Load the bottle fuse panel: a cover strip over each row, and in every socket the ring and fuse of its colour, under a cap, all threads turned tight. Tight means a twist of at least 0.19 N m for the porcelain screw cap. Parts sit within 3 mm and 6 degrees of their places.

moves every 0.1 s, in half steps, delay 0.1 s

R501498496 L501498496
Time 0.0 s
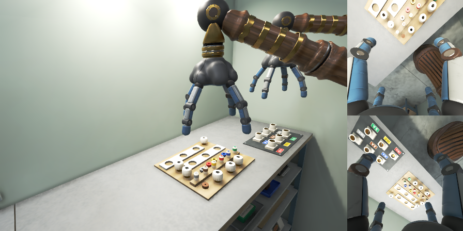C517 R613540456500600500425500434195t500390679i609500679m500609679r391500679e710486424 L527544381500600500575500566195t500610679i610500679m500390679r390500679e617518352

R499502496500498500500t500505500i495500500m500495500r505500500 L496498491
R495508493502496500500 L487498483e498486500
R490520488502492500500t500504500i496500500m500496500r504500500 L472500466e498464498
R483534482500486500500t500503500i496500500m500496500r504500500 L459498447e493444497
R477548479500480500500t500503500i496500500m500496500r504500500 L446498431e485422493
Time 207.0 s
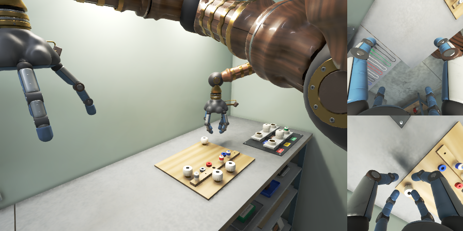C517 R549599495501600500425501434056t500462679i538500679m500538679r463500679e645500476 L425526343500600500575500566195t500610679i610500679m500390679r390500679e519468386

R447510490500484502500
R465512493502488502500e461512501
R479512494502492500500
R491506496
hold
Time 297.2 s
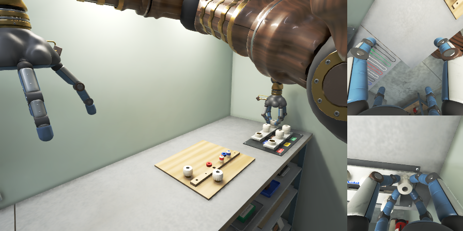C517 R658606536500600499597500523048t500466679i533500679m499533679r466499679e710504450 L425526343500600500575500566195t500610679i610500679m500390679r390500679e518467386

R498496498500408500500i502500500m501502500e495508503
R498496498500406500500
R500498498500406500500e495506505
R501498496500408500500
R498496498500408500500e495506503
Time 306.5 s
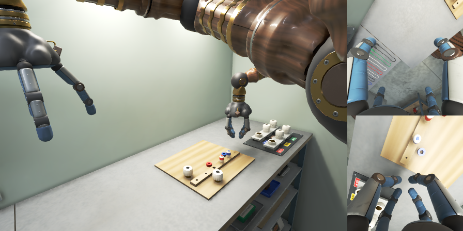C517 R574599472501600500444501583033t500473678i526500679m500527679r473500679e672496471 L425526343500600500575500566195t500610679i610500679m500390679r390500679e519467386

R433498444500428502500e429508519
R446504453498432502500e440510515
R456512463500440500500e447514512
R471520472500456500500e460518509
R481516482500474500500
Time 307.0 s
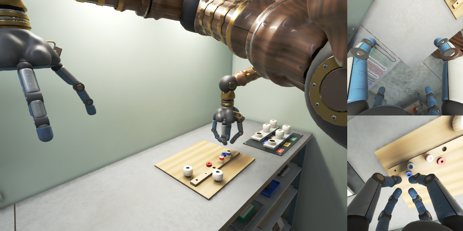C517 R560602460501600500407501537033t500473678i526500679m500527679r473500679e657498474 L425526343500600500575500566195t500610679i610500679m500390679r390500679e519468386

R489508492500486502500
hold
hold
R501498496
hold
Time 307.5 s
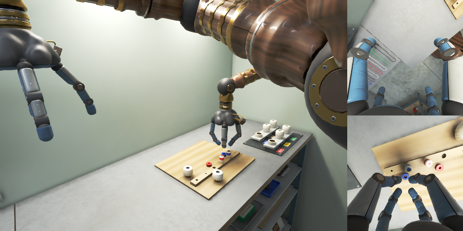C517 R558603460500600500405500531033t500473678i526500679m500527679r473500679e656499475 L425526343500600500575500566195t500610679i610500679m500390679r390500679e519468386

hold
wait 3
R496504499t500505500i495500500m500495500r505500500
R493512503t500510500m500490500r510500500
R496528501t500504500i494500500m500495500r505500500
R498540498t500504501i494500500m500494500r506500500
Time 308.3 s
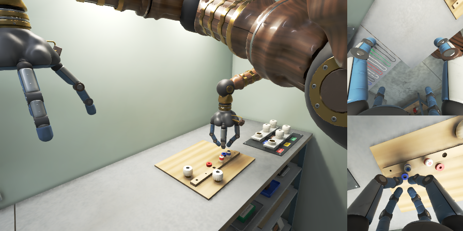C517 R557606460500600500405500531020t500481679i522500679m500520679r480500679e655502475 L425526343500600500575500566195t500610679i610500679m500390679r390500679e519468386

R501540496t500501500i498500499m500498499r502500499e487524504
R500532498t500505498i493500496m500492496r507500496
R500522498t500502499i497500499m500498499r502500499
R499514496t500505498i493500497m500494497r506500497
R498504500t500507496i489500495m500490495r510500495
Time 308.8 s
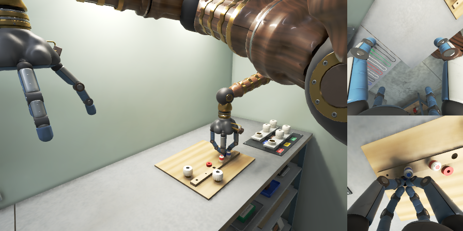C517 R557615460500600500405500531011t500484678i514500677m500515677r485500677e653507475 L425526343500600500575500566195t500610679i610500679m500390679r390500679e519467386

R495500503t500509495i488500493m500488493r512500493
R490498508t500507497i492500496m500490495r508500496
R485498513t500506497i495501497m499491495
R483500515r504500498
R485500515t500504497i497501498m499493496r502500498
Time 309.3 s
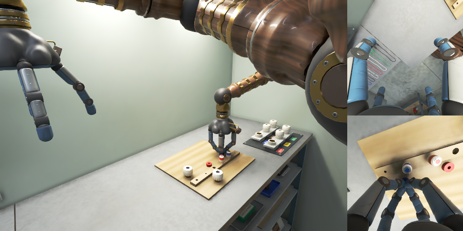C517 R554615463500600500405500531008t500486677i510499674m501513676r491500674e651508475 L425526343500600500575500566195t500610679i610500679m500390679r390500679e519467386

R490500512t500503498i499501500m499495498r501500500
R493498507r500501500
R496494501t500501499i502501501m500498499r498500501
R498488498t500497501i506500503m500503501r494500503
R503484493t500489502i515500504m500512502r485500504
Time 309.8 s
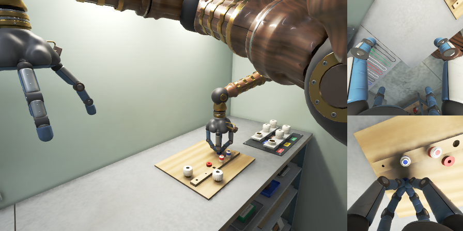C517 R553614466500600500405500531009t500485677i512500676m500514677r488500676e650508476 L425526343500600500575500566195t500610679i610500679m500390679r390500679e519467386

R508484489t500495502i509500503m500507502r491500503e500490500
R506490491t500492501i510500501m500509501r490500502e494488501
Rt500494500i507500500m500507500r493500500e492496500
Rr494500500
hold
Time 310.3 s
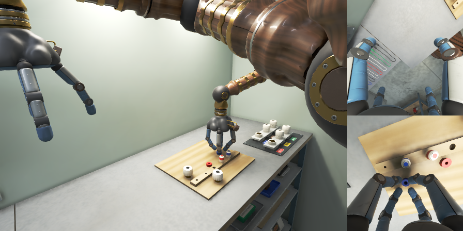C517 R553612464500600500405500531034t500473679i526500678m500526678r474500678e651505476 L425526343500600500575500566195t500610679i610500679m500390679r390500679e519468386

hold
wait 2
R500498498500488500500
R498498500500474500500
R496500499500468500500
R496504499500468500500
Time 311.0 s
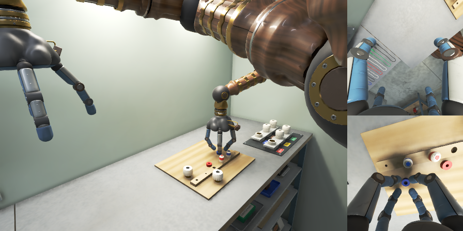C517 R553612465500600500402500519036t500472679i528500679m500528678r472500679e650505476 L425526343500600500575500566195t500610679i610500679m500390679r390500679e519468386

R498514498500478500500
R498522498
R500520498502498500500
R500512498
R500506498
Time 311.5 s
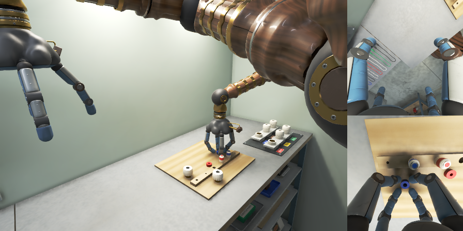C517 R553617465500600500400500505036t500472679i528500679m500528678r472500679e649508476 L425526343500600500575500566195t500610679i610500679m500390679r390500679e519468386

R500502498
Rt500502500i498500500m500498500r502500500
Rt500508500i492500500m500492500r508500500
Rt500511500i489500500m500489500r511500500
Rt500502499i498500499m500498499r502500499
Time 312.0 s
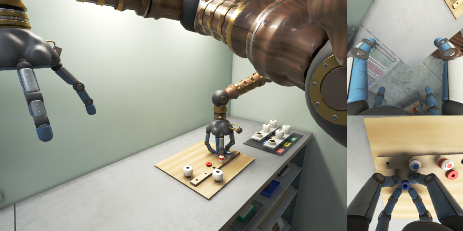C517 R553617465500600500400500505027t500477679i523500679m500524679r476500679e649508476 L425526343500600500575500566195t500610679i610500679m500390679r390500679e519468386

Rt500504497i493500496m500492496r507500496
Rt500508494i487500492m500487492r513500492
Rt500510495i485500492m500485492r515500492
R501500496m500486493
Rr513501493
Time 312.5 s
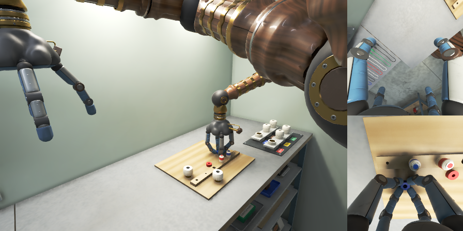C517 R553618465500600500400500506021t500480677i520499677m500521677r480499677e649509476 L425526343500600500575500566195t500610679i610500679m500390679r390500679e519468386

Rt500508496i487501493
hold
hold
R500496498
R500492498e492494500
R500486498e494488501
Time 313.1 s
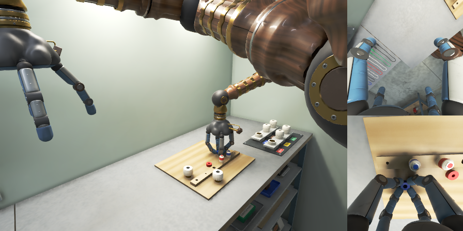C517 R553617465500600500400500506021t500480677i520500677m500521678r480499677e649508476 L425526343500600500575500566195t500610679i610500679m500390679r390500679e519467386

R500482498
R504482499
R511482504
R528482514
R546482523
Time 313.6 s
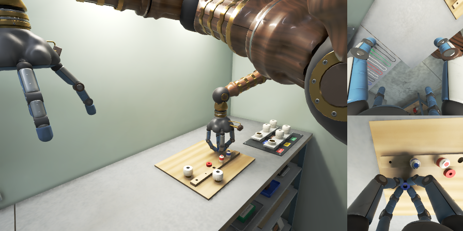C517 R555613466500600500400500505021t500480677i520500677m500521678r480499677e653504475 L425526343500600500575500566195t500610679i610500679m500390679r390500679e519467386

R569480536e561480489
R585480547e574478484
R598482553e584482477
R605482557e587480472
R607480559e588478468
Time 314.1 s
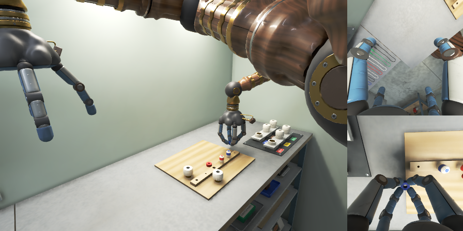C517 R577609478500600500400500506021t500480677i520500677m500521678r480499677e676498469 L426526343500600500575500566195t500610679i610500679m500390679r390500679e519468386

R607484559e578482466
R605490557e572488465
R602494554e561494467
R590496550500500498500
R578498541
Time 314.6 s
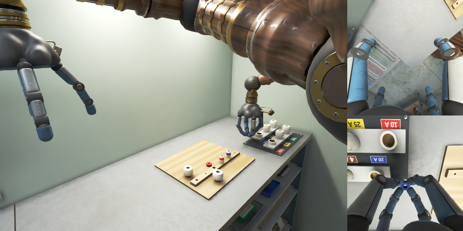C517 R606606494500600500400500505021t500480677i520500677m500521678r480499677e697494459 L425526343500600500575500566195t500610679i610500679m500390679r390500679e518467386

R563498532
R548496524i487499493e521498486
R532498516e509498494
R517498507e502500498
R508498502
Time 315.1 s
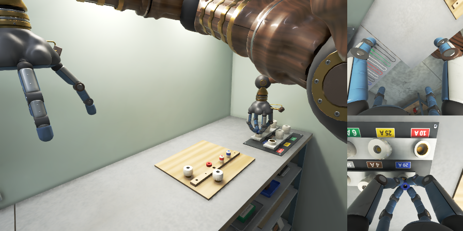C517 R620606502500600500400500505021t500480677i520499677m500521678r480500677e704494454 L425526343500600500575500566195t500610679i610500679m500390679r390500679e518467386

hold
hold
hold
R498500498
R498504498
R500504498
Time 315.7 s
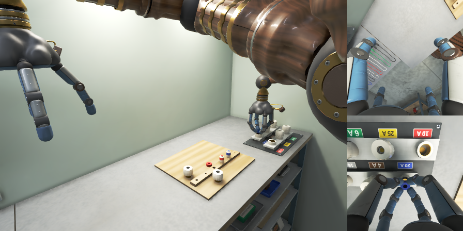C517 R621606502501600500400501505021t500480677i520499677m500521678r480500677e703494454 L425526343500600500575500566195t500610679i610500679m500390679r390500679e518468386

R500504498
Ri487501493
hold
hold
Rt500504498i493500497m500493496r507500497
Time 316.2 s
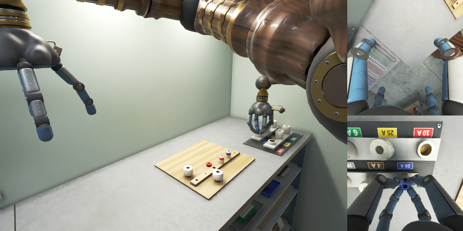C517 R621607502501600500400501505021t500480677i520499677m500521678r480499677e703495455 L425526343500600500575500566195t500610679i610500679m500390679r390500679e518468386

Rt500499500i500499500m500499500r501500500
Ri501500500m500501500r499500500
Rt500499500i501500500m500502500r498500500
Rt500498499i502500499m500502499r498500499
Rt500497500i503500500m500503500r497500500
Ri503500500
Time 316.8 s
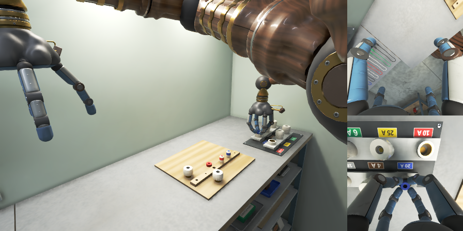C517 R621607503501600500400501505027t500476677i523499677m500524678r477499677e703495455 L425526343500600500575500566195t500610679i610500679m500390679r390500679e518468386

Rt500497501i503500501m500503501r497500501
Ri503501501m500503501r497500501
Rt500497501
hold
Ri501500500r499501500
hold
R499492496t500502499i497500499m500497499r503500499
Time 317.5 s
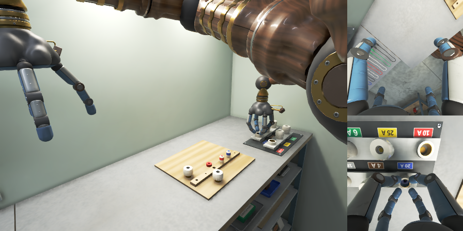C517 R621607503501600500400501505035t500472679i527500679m500527679r473500679e703495455 L425526343500600500575500566195t500610679i610500679m500390679r390500679e518468386

R495484493t500505498i493500497m500493497r507500497
R485476485t500501500i499500500m500498500r501500500
R471470470t500503499i496500498m500496498r504500498
R452472452t500498501i504500502m500504502r496500502e477482514
R433484436t500498501e463488523
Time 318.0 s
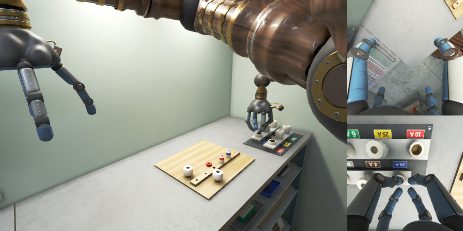C517 R614601497500600500400500506028t500476678i523500677m500523677r477500677e701491455 L425526343500600500575500566195t500610679i610500679m500390679r390500679e518468386

R417496425e449502533
R408500417e440510537
R405498412e429508539
R405498411e421510540
R407498411e415514539
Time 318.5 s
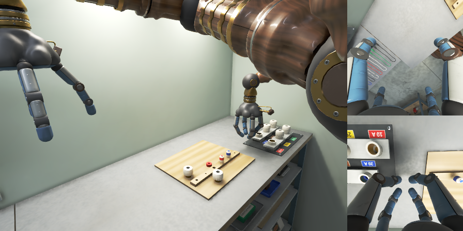C517 R589601475501600500400501506033t500473679i527500679m500527679r473500679e685491465 L425526343500600500575500566195t500610679i610500679m500390679r390500679e519468386

R407498413e414518536
R414498418e412518532
R424498428e415516527
R436498441e425514520
R450498452e442514513
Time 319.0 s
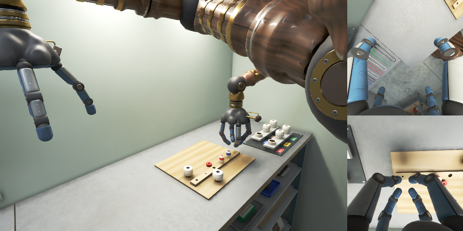C517 R566601455501600500400501506033t500473679i527500679m500527679r473500679e662494473 L425526343500600500575500566195t500610679i610500679m500390679r390500679e519467386

R464498465e460512509
R478498475e475512505
R489498486e483508503
Re491504502
hold
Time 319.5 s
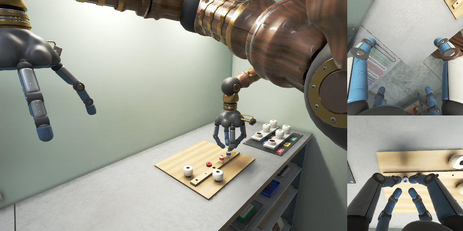C517 R561601449501600500400501505033t500473679i527500679m500527679r473500679e655496475 L425526343500600500575500566195t500610679i610500679m500390679r390500679e519468386

hold
hold
hold
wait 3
R501504496
R501512496
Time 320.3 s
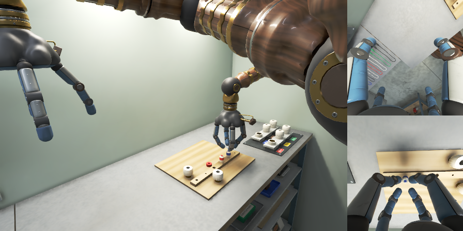C517 R561602449501600500400501505033t500473679i527500679m500527679r473500679e655496475 L425526343500600500575500566195t500610679i610500679m500390679r390500679e519467386

R501522496
R500528498
R498526498
R498520498
R501512496
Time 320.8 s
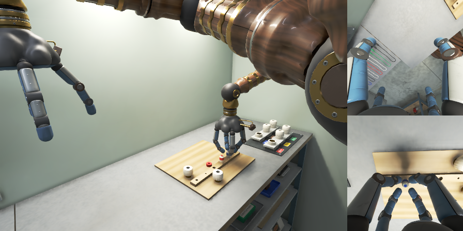C517 R561609449501600500400501505033t500473679i527500679m500527679r473500679e654501475 L425526343500600500575500566195t500610679i610500679m500390679r390500679e519467386

R501508496
hold
hold
Rt500502500i497500500m500497500r503500500
Rt500508500i492500500m500492500r508500500
Rt500512500i488500500m500488500r512500500
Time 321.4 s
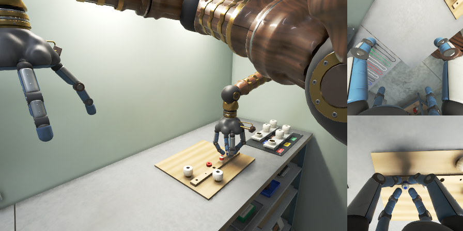C517 R561610449501600500400501505028t500476679i524500679m500524679r476500679e654502475 L425526343500600500575500566195t500610679i610500679m500390679r390500679e519467386

Rt500502500i498500499m500497499r502500499
Rt500504498i492500496m500491496r508500496
Rt500508494i486500492m500486491r513500492
Rt500508496i487500494m500488494r512500494
hold
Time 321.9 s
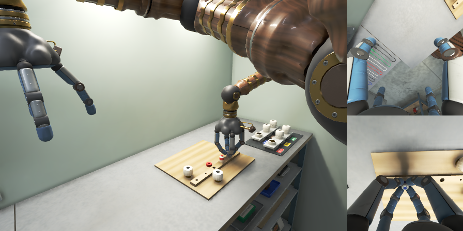C517 R561610449501600500400501505016t500482678i518500678m500517678r482500678e654502475 L425526343500600500575500566195t500610679i610500679m500390679r390500679e519467386

hold
R501490496
R500478498e498486500
R506462503e509474498
R513452509e521468496
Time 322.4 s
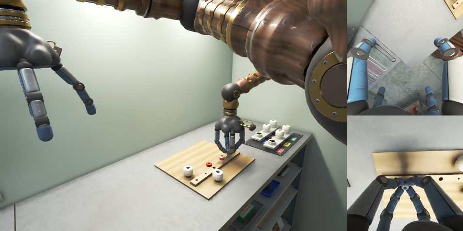C517 R561606450500600500400500505016t500482678i518500678m500518678r482500678e655499475 L425526343500600500575500566195t500610679i610500679m500390679r390500679e519468386

R528454524m500488494e534466492
R545462539m500489494e551470487
R565480555e571482481
R579492568e582488475
R587496578t500508496i488501494e589490470
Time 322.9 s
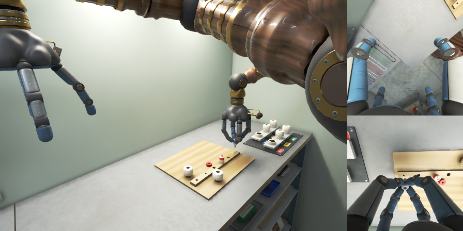C517 R576598462500600500400500505016t500482678i518500678m500517678r482500678e673491470 L425526343500600500575500566195t500610679i610500679m500390679r390500679e519467386

R590496581t500509495i486501492m500487493r513500493e584494467
R592498581t500510494i484501491m500485491r515500492e578496466
R590498581m500484491e570498467
R589498578r515500492e555496470
R587498576e546498472
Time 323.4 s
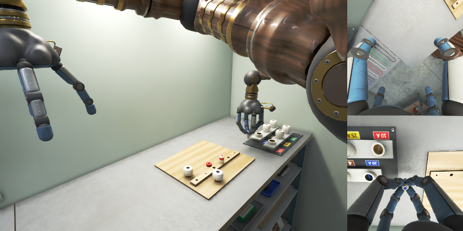C517 R601598485500600499400500505015t500482678i518500678m500517678r483500677e695489459 L425526343500600500575500566195t500610679i610500679m500390679r390500679e518467386

R579496568e539500475
R566496558e526504483
R552496547e516504489
R540498536t500508496i486500493m499487493r512500494e509502494
R526498523t500507497i488500494m499489494r511500495e507506497
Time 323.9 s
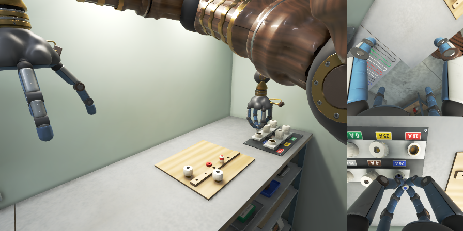C517 R619598501500600499400500505015t500482678i518500678m500517678r483500678e704489453 L425526343500600500575500566195t500610679i610500679m500390679r390500679e518468386

R514496511t500506497i489500494m500490495r510500495e502508500
R507496503i489501494e498500502
R502498498t500507496
hold
hold
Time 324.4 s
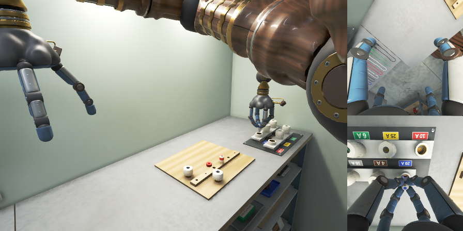C517 R621598503500600500400500505016t500482678i518500678m500518678r482500678e705489453 L425526343500600500575500566195t500610679i610500679m500390679r390500679e518468386

hold
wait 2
R500508498
R500520498
R500528498
R501530496
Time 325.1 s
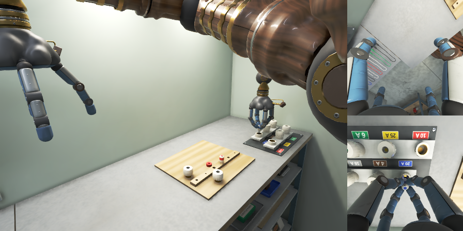C517 R621601503501600500400501505016t500482678i518500678m500518678r482500678e704492454 L425526343500600500575500566195t500610679i610500679m500390679r390500679e518468386

R501524496
R500512498
R499504496
hold
hold
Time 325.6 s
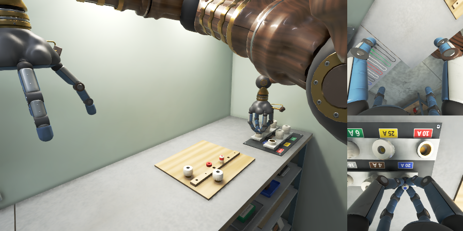C517 R621606502501600500400501505016t500482678i518500678m500518678r482500678e704495454 L425526343500600500575500566195t500610679i610500679m500390679r390500679e518468386

hold
R500502498
R500508498
R500508498
Rt500505498i491500496m500492496r508500496
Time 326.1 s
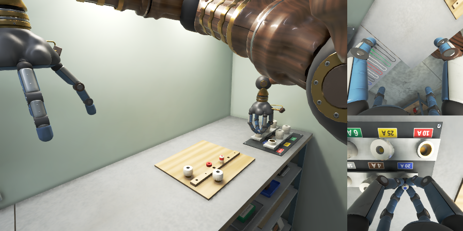C517 R621607503500600500400500505016t500482678i518500678m500518678r482500678e704496454 L425526343500600500575500566195t500610679i610500679m500390679r390500679e518468386

R500500498t500502500i497500499m500497499r503500499
Rt500499500i501500500m500501500r499500500
Ri501500500
Rt500498499i502500499m500502499r498500499
Rt500498500i502500500m500503500r498500500
Rt500494500i506500500m500507500r494500500
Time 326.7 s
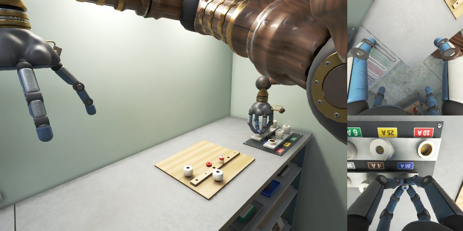C517 R621608503500600500400500505020t500480678i520500678m500519678r480500678e704496454 L425526343500600500575500566195t500610679i610500679m500390679r390500679e518468386

Ri508500501m500509501r494500501
Ri509500501m500509501r495500501
Ri503500501m500503501
hold
Rt500499500r499500500
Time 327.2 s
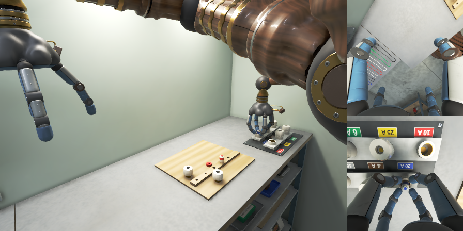C517 R621608503501600500400501505034t500473678i527500679m500527679r474500679e704496454 L425526343500600500575500566195t500610679i610500679m500390679r390500679e518468386

Rm500499500
hold
Rt500500501
R501496496
R501488496
R499478496t500497500i502500500m500502500r497500500e493484503
R492468488500498500500t500491500i508500500m500508500r491500500
R482464478500494500500t500489500i510500500m500510500r489500500
R469472461500488500500
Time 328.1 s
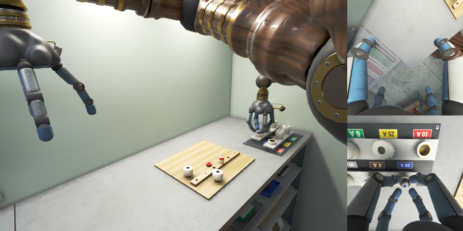C517 R620603501500600500400500504044t500468679i531500679m500531679r469500679e704492454 L425526343500600500575500566195t500610679i610500679m500390679r390500679e518468386

R453484446500484500500
R439494427500480500500e470494521
R427498415500478500500e460498527
R420498407500476500500e447500533
R421498403498476500500e445506534
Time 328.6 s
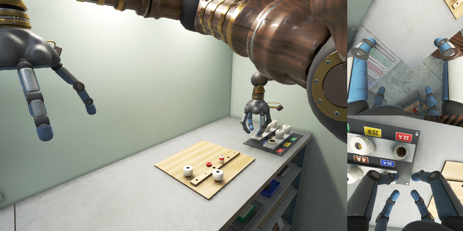C517 R604600484501600501401501487056t500462679i537500679m500537679r462500679e695490459 L425526343500600500575500566195t500610679i610500679m500390679r390500679e518468386

R421498403498478500500e436510537
R419498403498478502500e428512537
R419500403500476502500e418514537
R418498405500476500500e409516538
R418498405498478500500e398518535
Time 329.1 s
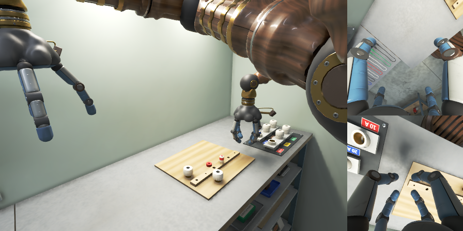C517 R581600458501600501406501465056t500462679i537500679m500537679r462500679e674492469 L425526343500600500575500566195t500610679i610500679m500390679r390500679e519468386

R419498403498478502500e392516530
R421498403500476502500
R421498403500476500500
R422500406500476500500e376526511
R424498410498476502500e383518504
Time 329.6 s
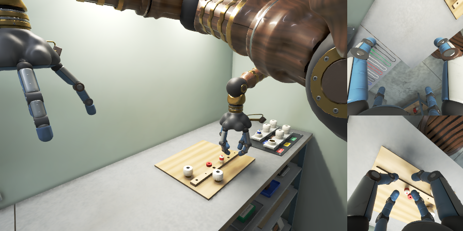C517 R558600432501600500417501445056t500462679i537500679m500537679r462500679e642497476 L425526343500600500575500566195t500610679i610500679m500390679r390500679e519468386

R432498420498478502500e394514498
R442498432500478502500
R456502443500480500500
R466502457500482500500
R477504471500486502500
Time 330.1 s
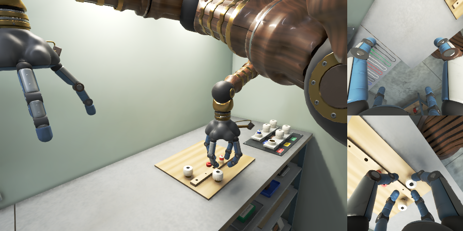C517 R542601413501600500430501429056t500462679i537500679m500537679r462500679e618500474 L425526343500600500575500566195t500610679i610500679m500390679r390500679e519467386

R487508481500492502500
R496506491
hold
hold
hold
